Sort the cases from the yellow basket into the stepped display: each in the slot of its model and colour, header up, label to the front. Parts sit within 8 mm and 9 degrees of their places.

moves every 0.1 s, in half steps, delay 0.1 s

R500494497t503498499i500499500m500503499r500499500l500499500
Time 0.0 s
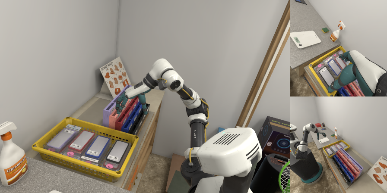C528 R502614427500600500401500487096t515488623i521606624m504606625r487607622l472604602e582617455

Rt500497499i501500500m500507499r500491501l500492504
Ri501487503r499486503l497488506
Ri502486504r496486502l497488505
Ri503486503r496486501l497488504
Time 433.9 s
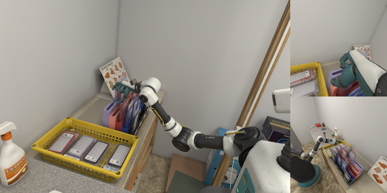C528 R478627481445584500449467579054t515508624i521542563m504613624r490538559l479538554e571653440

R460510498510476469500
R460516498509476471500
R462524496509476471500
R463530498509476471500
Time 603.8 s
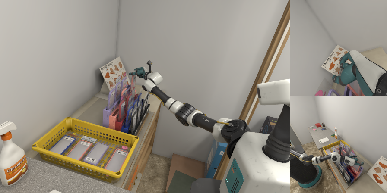C528 R495622570410529531529488595040t514519624i521542563m503606625r490538559l479538554e575634468

R506508495
R505506493
R506506495
R506508495
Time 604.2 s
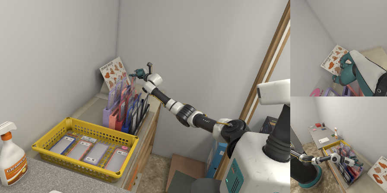C528 R495624570410529531529488595040t514519624i521542563m503606625r490538559l479538554e577635468

R504508496
R503508495
R503508495
R503508495
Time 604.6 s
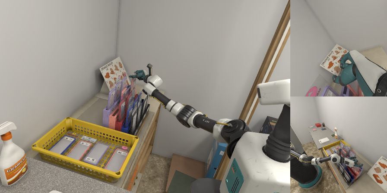C528 R495626570410529531529488595040t514519624i521542563m503606625r490538559l479538554e577636468

R503508495
R503506495
R504504496
R504502496
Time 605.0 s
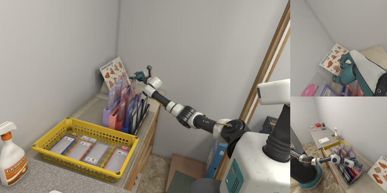C528 R495629570410529531529488595040t514519624i521542563m503606625r490538559l479538554e578637467

R503504495
R502506496
R502494496
R502492496
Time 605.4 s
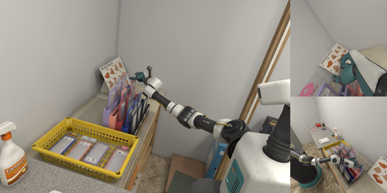C528 R496630570410529531529488595040t515520624i521542563m504607625r490538559l479538554e578638467

hold
hold
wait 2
Rt501487500m500506499
Rt503482499m500508498
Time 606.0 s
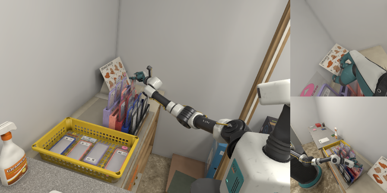C528 R496629570410529531529488595040t514520624i521542563m503607625r490538559l479538554e578637467

Rt505484499m500509498
Rt501491499m500505499
Rt498501500m501500500
Rt497505501m501498501
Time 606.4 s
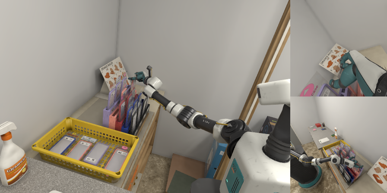C528 R496629570410529531529488595061t518503624i521542563m503615623r490538559l479538554e578637467

hold
hold
hold
R510474493
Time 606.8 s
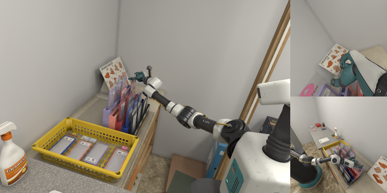C528 R496629570410529531529488595055t515507625i521542563m504613624r490538559l479538554e578637467

R516452491
R531428486
R538418477502498496500
R524420446505492485500
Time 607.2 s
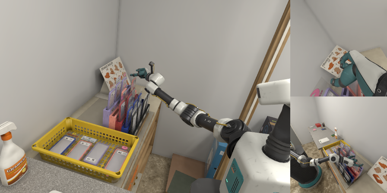C528 R499620569410529531529488595055t515508625i521542563m504613624r490538559l479538554e582636470

R498436416508486476500
R473458395510482469500
R462476392513482467500
R459488389515480465500
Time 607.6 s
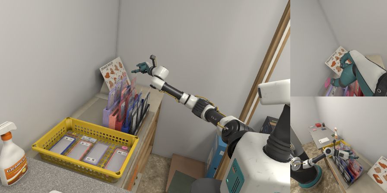C528 R498609552413543525517478596055t515508625i521542563m504613624r490538559l479538554e597627475

R464496387513478467500
R471498386515478468500
R475502385513478470500
R479504387513476470500
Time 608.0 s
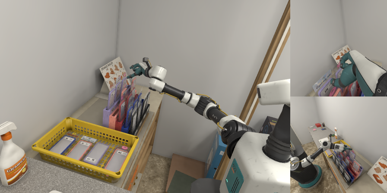C528 R491610530422560519497467594055t515508625i521542563m504613624r490538559l479538554e601623476

R482506384512474471500
R488510387513474472500
R492514389513472472500
R495516392513472472500
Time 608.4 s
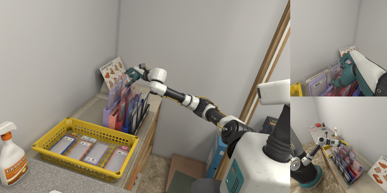C528 R488613507433573512474461588055t515508625i521542563m504613624r490538559l479538554e599626476

R497520395513470475500
R497526398511470477500
R501530405510470475500
R501536411507468475500
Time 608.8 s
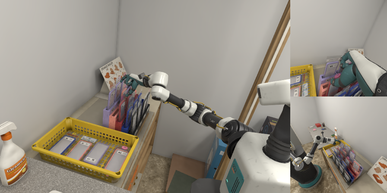C528 R488618486445583506450461577055t515508625i521542563m504613624r490538559l479538554e595634473

R502544418510468475500
R504556427509468474500
R505566434507470475500
R506578444506470473500
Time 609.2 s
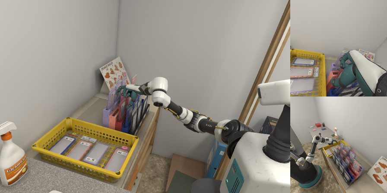C528 R490629470460592501428468562055t515508625i521542563m504613624r490538559l479538554e589644468

R507586454504472472500
R511594461506472471500
R512600465506474471500
R513600470506474471500
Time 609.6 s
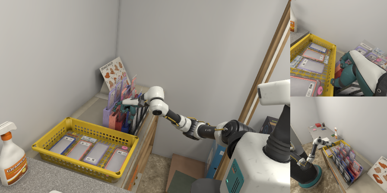C528 R492648461479598499412481544055t515508625i521542563m504613624r490538559l479538554e588653462

R514596471504476472500
R514580477503480476500
R511562482502484482500
R506534489502490490500
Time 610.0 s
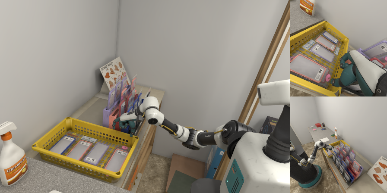C528 R496667457497600499405497530055t515508625i521542563m504613624r490538559l479538554e587663454

R503512495
hold
hold
hold
hold
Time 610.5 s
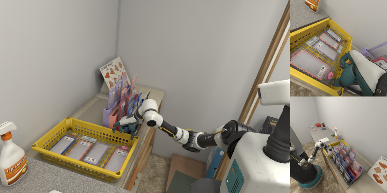C528 R496670456500600500404500527055t515508625i521542563m504613624r490538559l479538554e587665452

hold
R499498499
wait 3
R500496497t501493501m500491502
hold
Rt500492500m500492501
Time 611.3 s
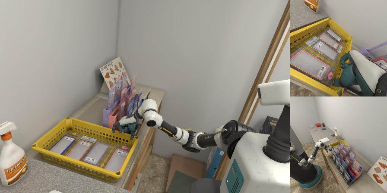C528 R496671456500600500404500527056t515506625i521542563m504612625r490538559l479538554e587666451

Rt499491499m500495500
Rt499493499m500496500
Rm500496499
hold
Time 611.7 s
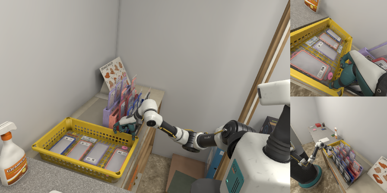C528 R496671456500600500404500527062t515495625i521542563m504602626r490538559l479538554e587666451

Rm500499500
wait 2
R483500502501498501500
R464506508504496502500
R445516514507494505500
